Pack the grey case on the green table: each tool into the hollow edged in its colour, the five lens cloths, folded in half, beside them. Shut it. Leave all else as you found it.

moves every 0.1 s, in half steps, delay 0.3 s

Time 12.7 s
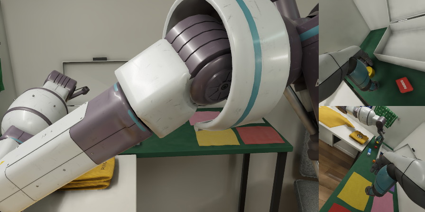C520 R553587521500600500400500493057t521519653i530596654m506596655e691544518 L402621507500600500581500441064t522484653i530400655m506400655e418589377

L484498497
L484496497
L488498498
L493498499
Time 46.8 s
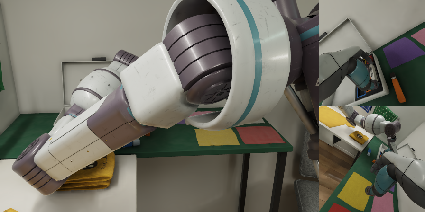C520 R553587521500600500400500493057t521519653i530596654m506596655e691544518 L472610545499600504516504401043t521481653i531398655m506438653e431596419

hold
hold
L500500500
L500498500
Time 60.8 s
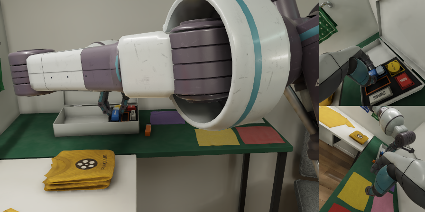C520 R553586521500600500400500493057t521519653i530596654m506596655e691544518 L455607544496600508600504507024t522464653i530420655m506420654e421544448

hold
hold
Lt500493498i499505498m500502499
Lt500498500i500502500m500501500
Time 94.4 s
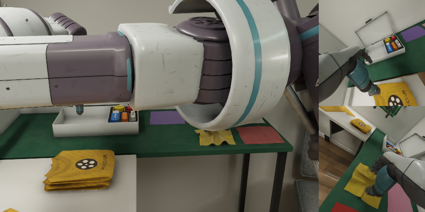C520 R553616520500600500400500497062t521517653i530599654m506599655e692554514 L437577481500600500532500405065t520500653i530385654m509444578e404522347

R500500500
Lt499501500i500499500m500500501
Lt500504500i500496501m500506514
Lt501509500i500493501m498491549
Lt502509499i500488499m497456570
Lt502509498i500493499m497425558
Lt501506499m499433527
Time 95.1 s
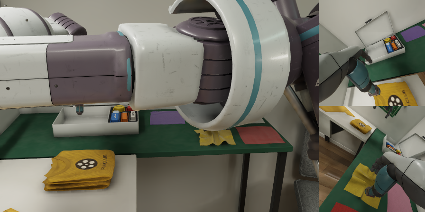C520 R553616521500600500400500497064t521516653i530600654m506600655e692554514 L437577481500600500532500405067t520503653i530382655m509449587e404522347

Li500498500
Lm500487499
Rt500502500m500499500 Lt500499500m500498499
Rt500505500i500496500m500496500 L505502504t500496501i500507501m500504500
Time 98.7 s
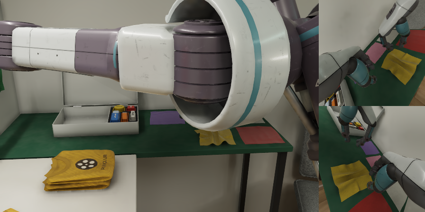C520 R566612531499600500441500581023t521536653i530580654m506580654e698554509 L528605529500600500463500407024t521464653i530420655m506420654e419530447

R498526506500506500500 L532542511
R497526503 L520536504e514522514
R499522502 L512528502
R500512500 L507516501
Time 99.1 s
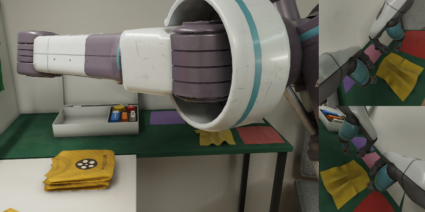C520 R566615534500600500450500586023t521536653i530580654m506580654e696557510 L537614533500600500463500407024t521464653i530420655m506420654e426538456

hold
L500502500
R500500500
hold
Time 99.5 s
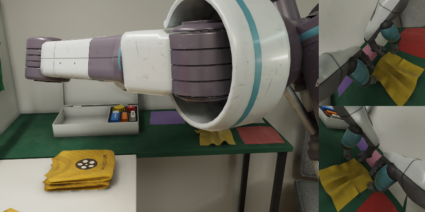C520 R566619534500600500450500586023t521536653i530580654m506580654e696558509 L539618533500600500463500407024t521464653i530420655m506420654e428540457

R500502500 L498502499
R500504500 L500504500
R500506500 L500506500
R500508500 L501508498
R498510499 L501510498
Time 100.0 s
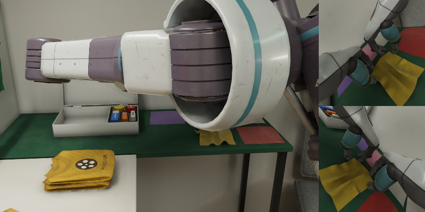C520 R566619534500600500450500586023t521536653i530580654m506580654e696558509 L539618533500600500463500407024t521464653i530420655m506420654e428541457

R498512499 L501512498
R498512499 L500512500
R498512499 L500512500
R498510499 L502508501
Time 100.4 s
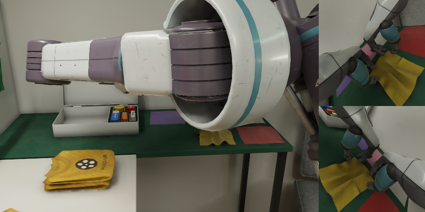C520 R566621534500600500450500586023t521536653i530580654m506580654e696559509 L539620533500600500463500407024t521464653i530420655m506420654e428542457

R499508502 L500506500
L500506500
hold
R500506500
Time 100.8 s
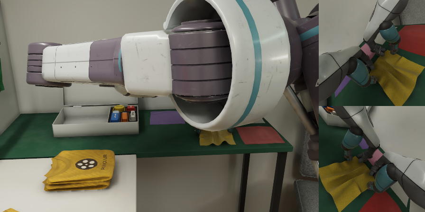C520 R565622534500600500450500586024t521536653i530580654m506580654e695560509 L539622533500600501463501407024t521464653i529420655m506420654e428543457

Li501499500
Rt501501500 Li501500500
Rt500504500i500497500m500496500 Lt500497500i500504500m500503500
Rt500505500i500496500m500495500 Lt500496500m500505500
Rt500506500m500495500 Li500505500
Rt500507500i500495500m500495500 Lt500496500i500501500m500505500
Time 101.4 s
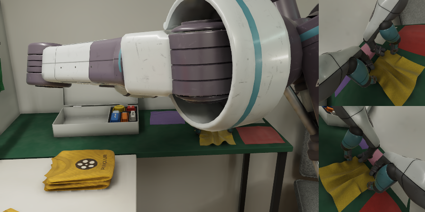C520 R565622534500600500450500586022t521536654i530579655m506578654e695560509 L539622533500600501463501407022t521463653i530421655m506421654e428543457

Rt500507499i500495500m500495500 Lt500496500m500505500
Rt501508499i500495500m500495500 Lm500505500
Rt501509499i500495500m500495500 Lt500496500m500505500
Ri500495500m500495500 Lt500496500m500505500
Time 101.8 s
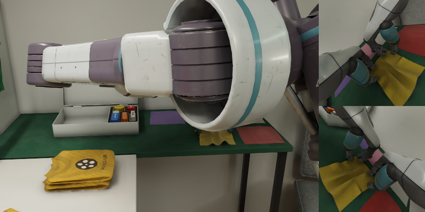C520 R565622533500600500449500586014t521538654i530573655m506571655e695560509 L539622533500600501463501407014t522458653i530422655m506427654e428544457

Rt501510499i500495500m500495500 Lt500496500m500505500
Rt501511499i500494500m500495500 Lt500496500m500505500
Rt501512499i500494500m500495500 Lt500496500m500505500
Rt501513498i500494499m500496500 Lt499496500m500505500
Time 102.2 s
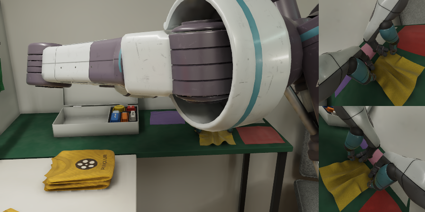C520 R566622533500600499449501586006t521540655i530568655m506565655e695560509 L539622533500600501463501407006t522454653i530421655m506433655e428544457

Ri500497499m500499499 Lt499496500m500504500
Rt502520494i500492497m500496498 Lt500496500
Rt503529490i499488495m501494497 Lt500496500
Rt504532487i499484493m501492496 Lt500498499i500503499
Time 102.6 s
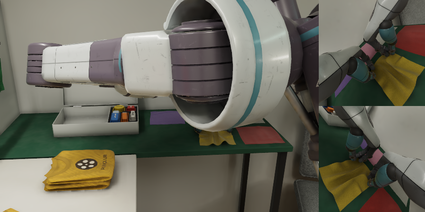C520 R566622533500600499449501586000t521543656i530561654m506561655e695560509 L539622533500600501463501407000t521450653i530421655m506438655e428544457

Lt501489496i500510498m500505498
Lt502480492i500516495m501508496
Lt503476490i500516494m501509495
Lt502480491m501508495
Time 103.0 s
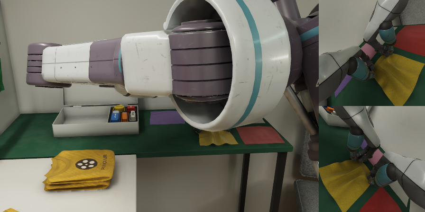C520 R565622533500600500449500586000t520551654i531561654m507558653e695560509 L539622533500600501463501407000t522447653i530424654m506439655e428544457

hold
hold
hold
R500504503 L500500500
R499500502 L500498500
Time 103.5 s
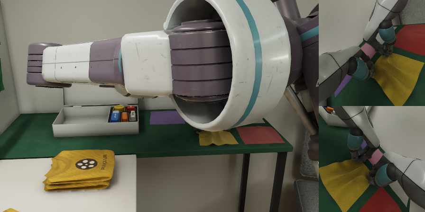C520 R566622534500600500449500586000t521551654i532561654m507558653e695560509 L539622533500600500463500407000t523441651i530428653m506443652e428544457

R499494502 L500492500
R500488500 L498486499
R501484498 L500482497
R501480496e500488506 L500480497e498480499
R500480497e500486506 L500480497m501502498
R500480497 L500480497t500490495i499508498m500499499
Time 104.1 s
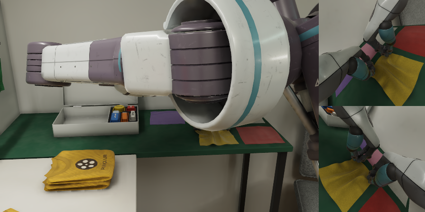C520 R566620533500600500450500586000t521551653i532561654m507558653e696560509 L539619533500600500463500407000t523441651i530428653m506443652e428542457

R501484498t501500500i498503501m499506502 L500484497t499497498i500503499m500497500
R501484498 L500484500t498504500i500498500m499495501
R501488498i498502500 L500488500t498506501i500497501m499495502
R500492497t501502499 L501492498t498506501
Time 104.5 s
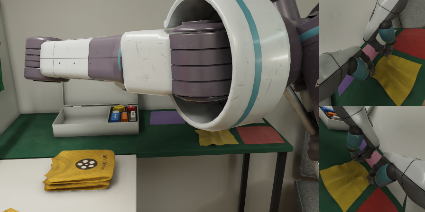C520 R566616533500600500450500586000t521551654i532562655m506559653e696557510 L539616532500600500463500407000t523441650i530427654m506441652e427539457

Rt501503499
R500498500t501504499i500498499m500500499 L500498500i500501500
Rt501503499i500498499 Lt500492498i500507498m501503499
L500500500t501483493i500513495m501506497
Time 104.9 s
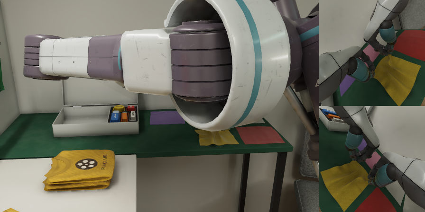C520 R566614533500600500450500586000t520550653i530565655m506564655e696557510 L539614532500600500463500407000t522446651i530424655m505437654e427538457

Rt501503499 Lt499506502i500501501m500499501
Rt502504499 Lt498507503i500500502
Rm500499500 Lt499507502
Lt499503501i500505500m500499500
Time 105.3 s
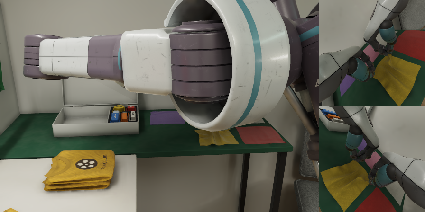C520 R566614533500600500450500586000t520551653i530564655m506564654e696557510 L539614532500600500463500407000t522445651i530428654m505437654e427538457

Li500507499
Lt501495498i499506498m501502499
Lt502485494i499510495m501506497
Rt501503499 Lt503476490i499514494m501508496
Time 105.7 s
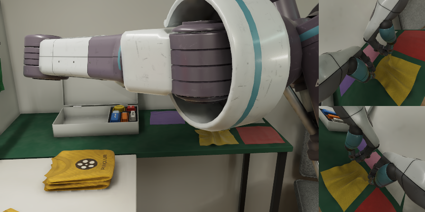C520 R566614533500600500450500586000t520551653i530565655m506564654e696557510 L539614532500600500463500407000t520450653i530432655m505436655e427538457

Lt502482493i500511495m500506497
Lt502491497i500505498m500503499
Lt501499500i500500499m500500499
Lt500503500i500498500m500499500
hold
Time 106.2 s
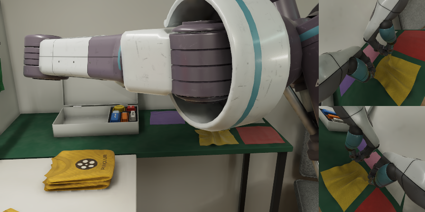C520 R566614533500600500450500586000t520551653i530565655m506564654e696557510 L539614532500600500463500407000t521446651i531434654m506438654e427538457

Lt500502500i500499501
hold
Lt500495499i499504499m500502500
Lt501485495i499511496m501505498
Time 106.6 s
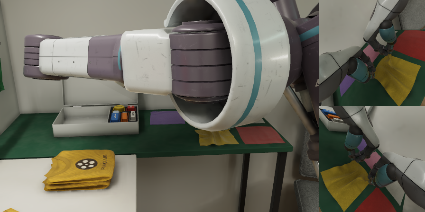C520 R566614533500600500450500586000t520551653i530565655m506564654e696557510 L539614532500600500463500407000t521449652i531431655m506437654e427538457

Lt502479492i499515494m501507497
Lt501487495i500509496m501504497
Lt500496498i500503499m500501499
Lt499504500i500498500m500499500
Ri500499500 Li500498501m499499501
Lt499503501
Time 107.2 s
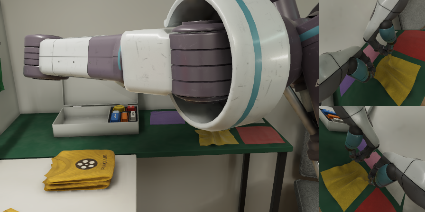C520 R566614533500600500450500586000t520551653i530565655m506564654e696557510 L539614532500600500463500407000t521446651i531434654m506438654e427538457

hold
Rt501502499 Lt500496499i499504499m500502499
Lt501485495i499510496m501505497
Rt501503499i500498499 Lt502478491i499515494m501508496
Rt501504499 Lt502483493i499511495m501506497
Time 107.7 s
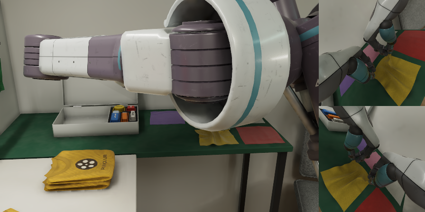C520 R566614533500600500450500586000t520551653i530565655m506564654e696557510 L539614532500600500463500407000t520449652i531432655m505437654e427538457

L500498500t501492497i500505498m500503499
R498494499 L498494499t500499500i500500499m500501500
R498488499 L496488499t500504501i500497501m500499500
R497480497 L496480499
R497474497 L494474498t499503500
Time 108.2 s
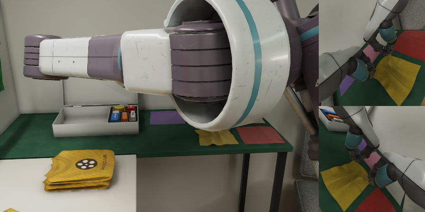C520 R566614533500600500450500586000t520551653i531565655m506563654e696557510 L539614532500600500463500407000t520446651i531434654m505437654e427538457

R497468497 L494468498e494476495
R497462495 L490462497t500492497i500506497m500503498e491468492
R497456495 L488456498t501483493i499512495m501506497e489466491
R494452495 L487454497t502479492i499514494m501507497e491470489
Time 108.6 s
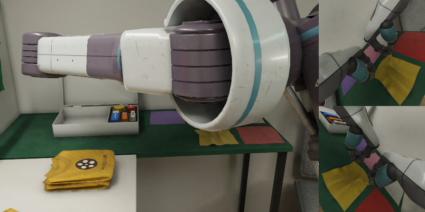C520 R565610532500600500450500586000t520551653i531565655m506563654e695555511 L538609531500600500463500407000t520449651i530431655m506437654e426535456

R490452499 L486452498t501487495i499508497m501505498e488464487
R485452503 L484452500t500495498i500503499m500502499
R483454501t501503499 L480454502t499503501i500498501m499500500
R480454502 L478454505t499505501i501497501m499499500
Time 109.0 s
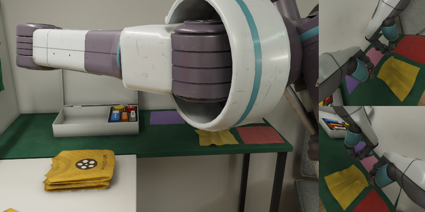C520 R564599531500600500450499586000t520551653i531565655m506563654e694553513 L535599531500600501463500407000t520446650i530435653m506437654e423528453

R479456500 L475456505
R477456502 L475458505
R476458503 L474458507t499497499i500503499m500501500e490470481
R474458507 L472458508t501486495i499509496m501505498e488468480
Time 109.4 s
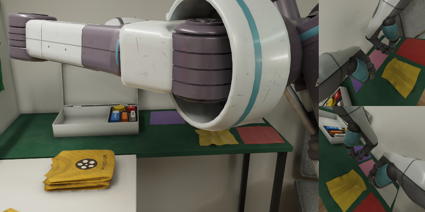C520 R560590532500600500450500586000t520551653i531565655m506563654e688553518 L531589531500600501462500407000t519450651i531432654m505436654e421522450

R474458507 L472458508t503477491i499515494m501508496e488472480
R472462505e461494530 L469464506t503482493i499510496m501506497e487478478
R472458508 L471458507t502491497i499504498m500504498e488474477
R471460507 L471458507t501499500i499499501m500501500
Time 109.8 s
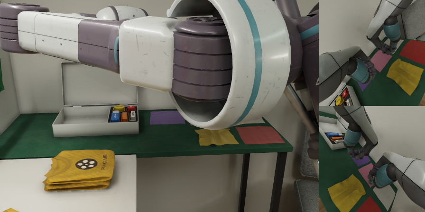C520 R555581533500600500450500586000t520551653i531565655m506563654e681553524 L525581533500600500462500407000t519446650i531436653m505437654e418516446

R474462507 L472462508t500504501i500496501m500499500
R476466506 L474470507t500504501i500497501m500499500
R481470507 L479472506
R483476504 L483476504t500498499i500502499m500502499
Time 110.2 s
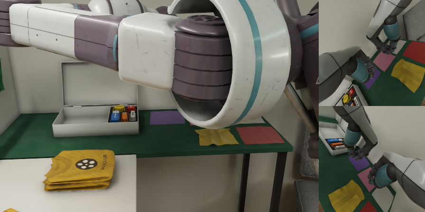C520 R549573534500600500450500586000t520551653i531565655m506563654e673550529 L519572534500600500462500407000t519447651i530434654m505436654e416512441

R487482503 L489480504t502487496i499509497m501505498
R492486501 L490484502t503478491i499514494m501508496
R496492502 Lt502482493i499511496m501506497
Lt501491497i500505498m501504499
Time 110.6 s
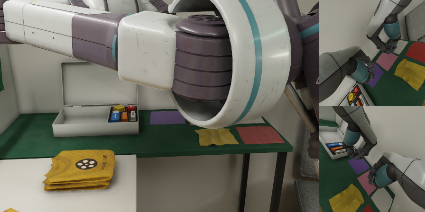C520 R546568535500600500450500586000t520551653i531565655m506563654e668550532 L516567535500600500462500407000t519448651i530434653m505437654e415510439

Lt500499500i500501500m500501500
Lt500505501i500497501m500499500
R500502500 Li500497501m500499500
L500502500
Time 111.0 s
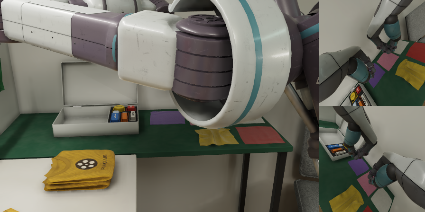C520 R545567535500600500450500586000t520551653i531565655m506563654e667549533 L515566535500600500462500407000t519446651i531435653m506437654e415509438

R500502500e504494495 Lt500497499i500502499m500501499e500496500
R500502500e506488492 L500502500t501486496i499509497m500505498e501490498
Re509482489 Lt502478491i499514494m501508496e503482497
Re510480488 L500506500t502483493i499511495m501507497e503482497
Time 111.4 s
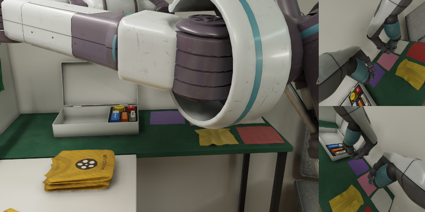C520 R545567535500600500450500586000t520551653i531565655m506563654e667549533 L515566535500600500462500407000t519449651i530433654m505436654e415509438

R500504500e513474485 Lt501491497i500505498m501504499e504478495
R500504500e514470483 L500504500t500499500i501500500m500501500e505476497
Re514468480 Lt499505501i500497501m500499500e507474495
Re514466480 Li500497501e508472494
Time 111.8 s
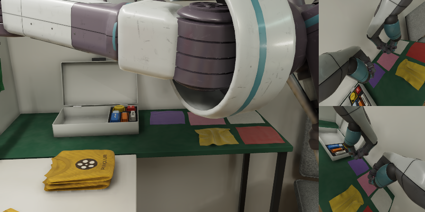C520 R545567535500600500450500586000t520551653i531565655m506563654e669545530 L515567535500600500462500407000t519446651i530435653m506437654e416505438

Re512464479 Le508468494
Re512466479 Le511470493
Re511466481 L501500498t500492497i499506498m500503499e511470493
R500500500e510468482 Lt502482493i499512495m500506497e511474493
